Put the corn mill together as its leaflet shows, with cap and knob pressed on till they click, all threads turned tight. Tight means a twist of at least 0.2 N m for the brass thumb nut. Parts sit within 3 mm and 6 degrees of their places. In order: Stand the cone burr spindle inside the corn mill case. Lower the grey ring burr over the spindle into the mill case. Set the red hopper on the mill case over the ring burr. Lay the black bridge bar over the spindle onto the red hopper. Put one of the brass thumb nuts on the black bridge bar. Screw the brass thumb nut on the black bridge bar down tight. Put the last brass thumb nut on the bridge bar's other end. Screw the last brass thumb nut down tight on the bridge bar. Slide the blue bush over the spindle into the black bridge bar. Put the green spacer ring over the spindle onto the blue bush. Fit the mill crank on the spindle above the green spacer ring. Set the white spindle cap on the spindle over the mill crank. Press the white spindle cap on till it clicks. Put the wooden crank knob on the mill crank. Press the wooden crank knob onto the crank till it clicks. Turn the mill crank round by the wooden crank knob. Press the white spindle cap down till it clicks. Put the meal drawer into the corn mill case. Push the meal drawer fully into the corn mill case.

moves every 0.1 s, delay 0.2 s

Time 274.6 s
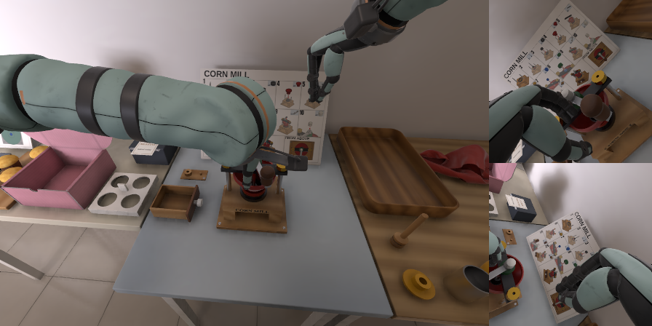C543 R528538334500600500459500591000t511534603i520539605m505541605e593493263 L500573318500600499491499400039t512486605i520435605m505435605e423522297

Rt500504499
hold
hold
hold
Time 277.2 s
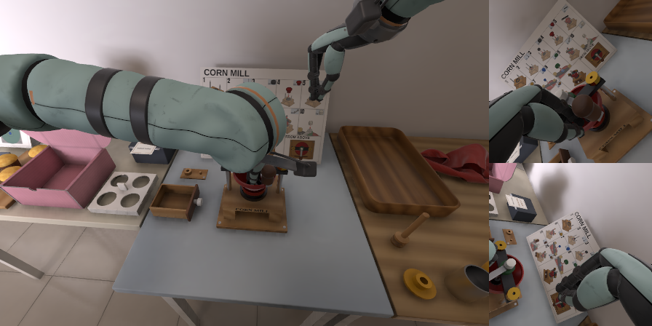C543 R528538334500600500459500591000t511535604i520540605m505542605e593493263 L501573318500600499491499400000t513464605i520456606m505458606e424522297

Lt500496499
hold
hold
hold
Lm500503499
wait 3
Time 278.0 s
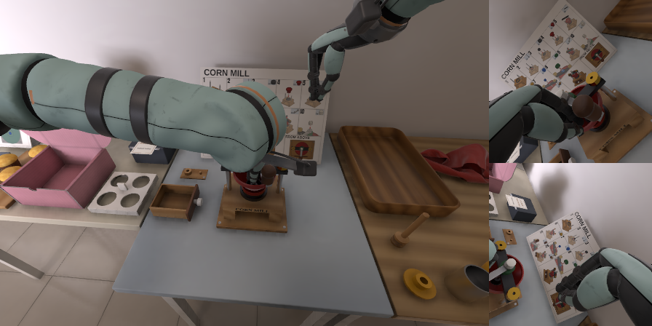C543 R528538334500600500459500591000t511535604i520540605m505542605e593493263 L501573318500600499491499400000t514463605i520455605m506458606e424522297

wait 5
L499500499
hold
hold
hold
hold
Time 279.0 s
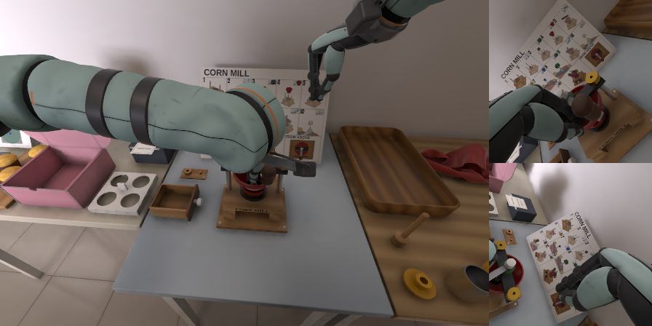C543 R528538334500600500459500591000t511535604i520540605m505542605e593493263 L501573318500600499491499400000t514463605i520455605m506458606e424522297

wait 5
Rt500504499
Lt500496498m499502499
hold
hold
L498498499t499497499i499500500m500501499
L496496499t499507501i500492501m501492500
L496491499t499519501i500485501m501483500
L497486498t500520501i500481501m500479501
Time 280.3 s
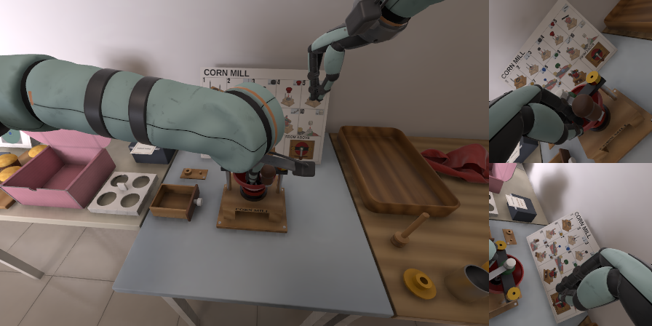C543 R528538334500600500459500591000t511535604i520540605m505542605e593493263 L500573318500600499491499400000t513464604i520454605m505457605e423522297

L499484498t500519500i500485500m500483500
L501482499t500511499
L505483498
L509486498501500499500
